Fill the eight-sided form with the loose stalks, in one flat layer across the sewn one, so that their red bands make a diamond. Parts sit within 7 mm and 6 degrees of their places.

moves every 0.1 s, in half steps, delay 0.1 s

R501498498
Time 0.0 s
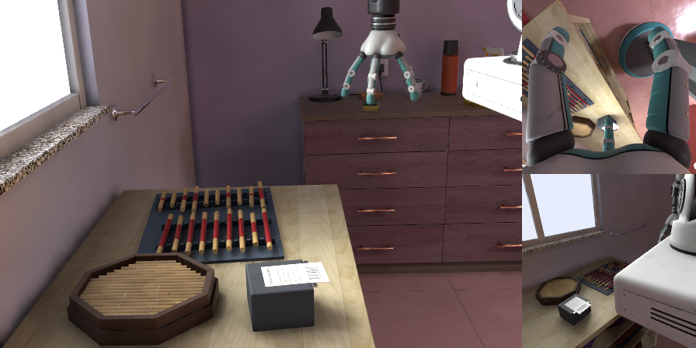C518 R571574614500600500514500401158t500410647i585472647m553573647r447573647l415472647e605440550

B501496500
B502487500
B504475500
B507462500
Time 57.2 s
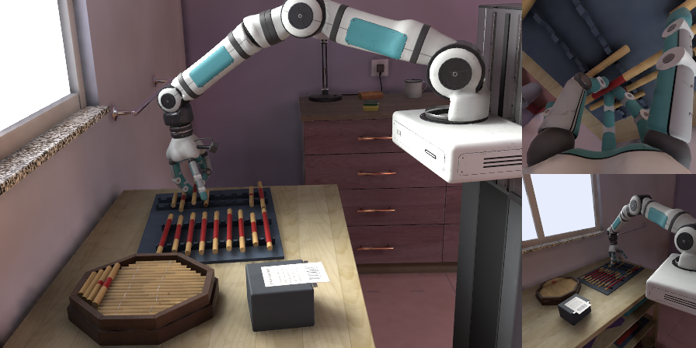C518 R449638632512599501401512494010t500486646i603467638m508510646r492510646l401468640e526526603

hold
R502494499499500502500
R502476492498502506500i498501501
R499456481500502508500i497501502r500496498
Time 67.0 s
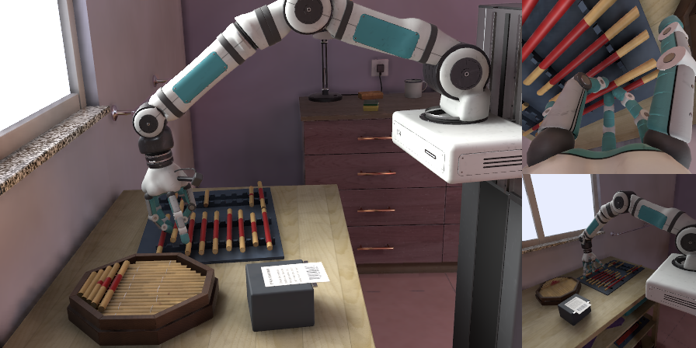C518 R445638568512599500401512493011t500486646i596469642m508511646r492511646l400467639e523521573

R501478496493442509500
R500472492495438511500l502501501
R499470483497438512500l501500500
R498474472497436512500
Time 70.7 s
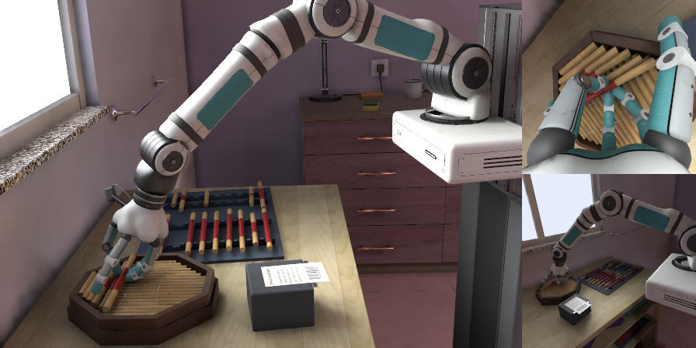C518 R429637510462593499593538497012t500485647i596469642m508511646r492511646l405469642e530520545

R493496502m501501500r499501500
R491498502t500497500m502503500r497503500
R491498502i506498496m502503500l493498496
R497496503t500497500i511497493r498503500l490497494
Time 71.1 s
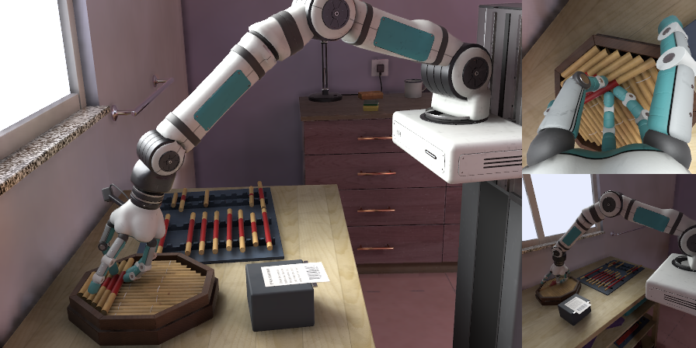C518 R428637510462593499593537497016t500483646i596469642m509513646r491513646l405469642e530522545

R503492503i511497493l489497493
R505484504i507498495
R505476506498504499500t500502500i508497493m500500501r500500501l491497492
R513470514490522497500t500502499i506498495m500499500r500499500l493498494
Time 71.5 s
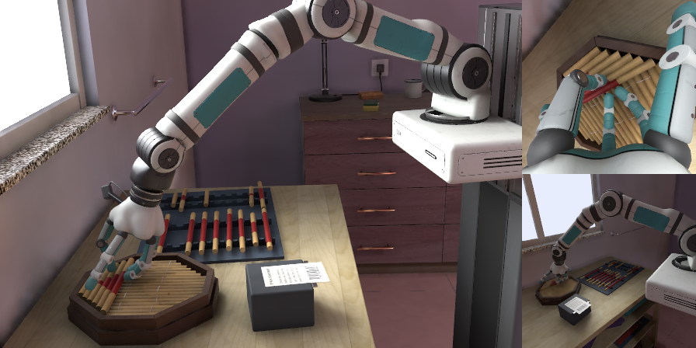C518 R428635511462593499593538497021t500481646i607465635m511515646r489515646l394466635e530521545

R521468527485542494500t500505498i500500499m498497499r502497499l499500500
R532474540479554492500t500499500i502499498m500499500r500501500l497499498
R540480549479558492500t500502499m498498499r502498499l500500501
R547486555480560490500t500499502m500501501r500500501l498499498
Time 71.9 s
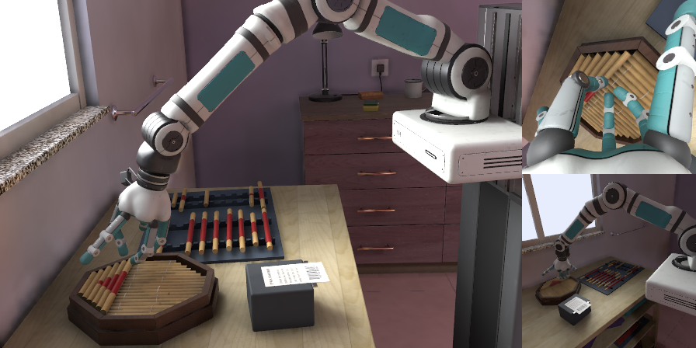C518 R433629517466594499588531464017t500484645i608465633m510513646r490514646l389464631e532514548

R548492557480560490500t500501500m499499500r501499500
R546496559482560491500t500503499i500501500m498497499r502498499l502501502
R546496557482560491500t500499500i503499497m501500500r500500501l498500498
R548496557484562491500r499501501
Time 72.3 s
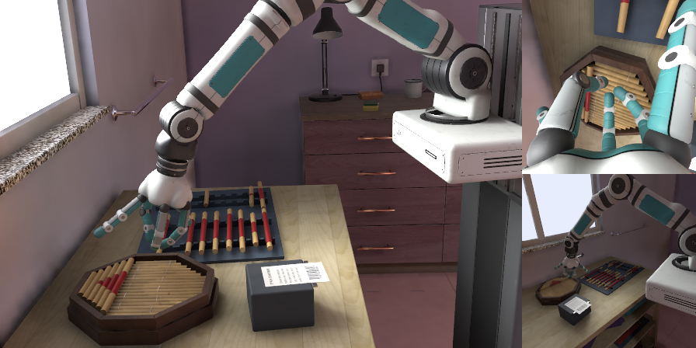C518 R443628529472596499564518426014t500485645i609464632m509512646r491513646l389464631e536505554

R548498557484562491500i504499496r499501501
R547498559486562492500i504499496l497499497
R546498557486562490500
R546498557486562490500
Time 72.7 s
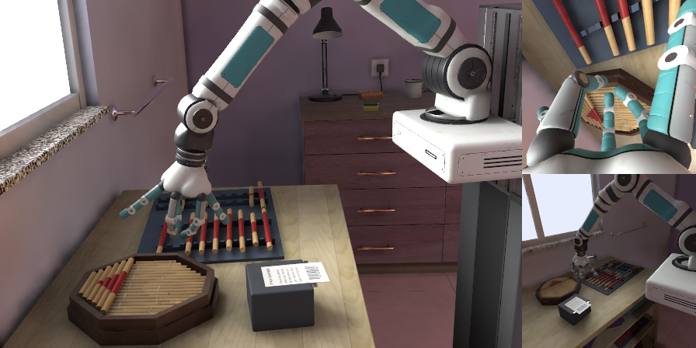C518 R453628541477597499524505403018t500483646i610464632m510513646r490514647l389464631e540499560

R548498557488562490500
R547498559490562491500
R546498557490562491500
R546500557490562491500
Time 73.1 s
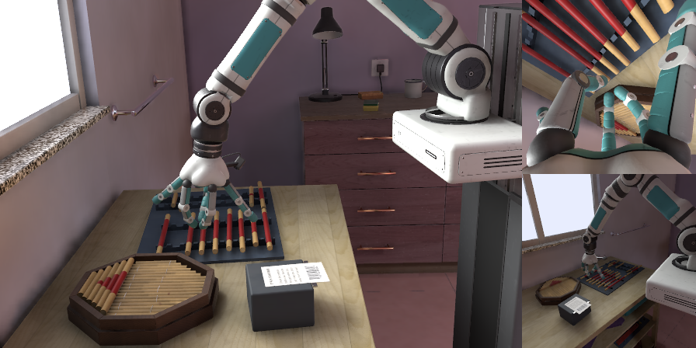C518 R463628553484599500478496402018t500483646i611464631m510513646r490514647l388464630e543494565

R547500559492562491500
R548502557494562492500
R546504557494562492500
R545512554494564492500
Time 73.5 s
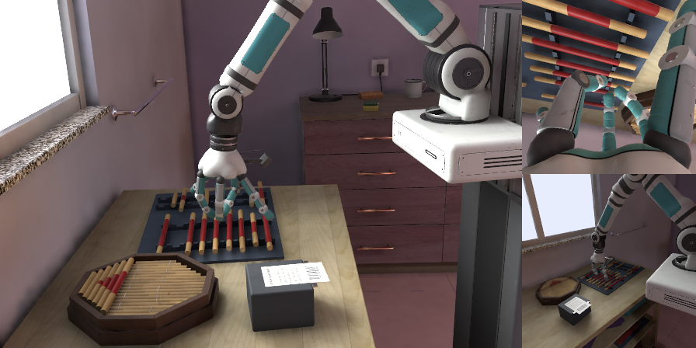C518 R473629564489599500437493423018t500483646i611464631m510513646r490514647l388464630e546490571

R541518551496564493500
R534526541496564491500
R523530528496564491500
R513530514498562491500
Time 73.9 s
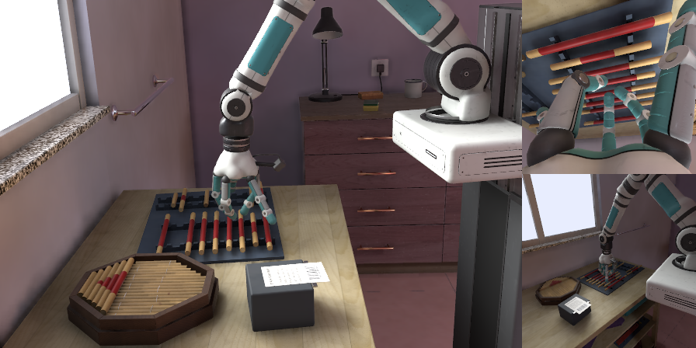C518 R481634574496600500408496461018t500483646i611464631m510513646r490514647l388464630e546490575

R505524506500558494500
R501512502499538496500
hold
hold
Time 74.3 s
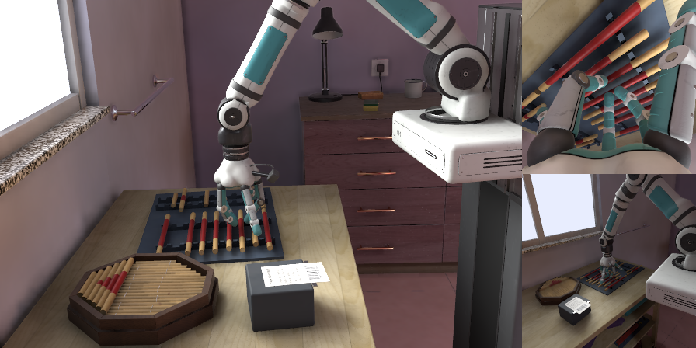C518 R482638575500600500400500495018t500483646i611464631m510513646r490514647l388464630e543493576

hold
R502510501
R502524501
R501526502
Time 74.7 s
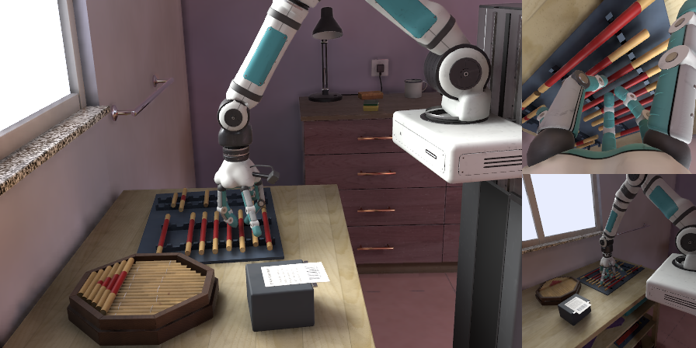C518 R482639575500600500400500494018t500483646i611464631m510513646r490514647l388464630e542494576

R499520502
R500512500
R502508501
R504504501
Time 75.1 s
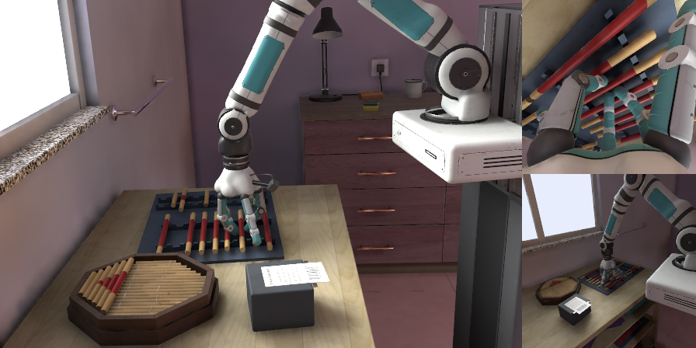C518 R482644575500600500400500494018t500483646i611464631m510513646r490514647l388464630e539496576

hold
hold
Rt500501500i502499498m499499500r501499500l499499499
Rt500504500m497497500r503497500
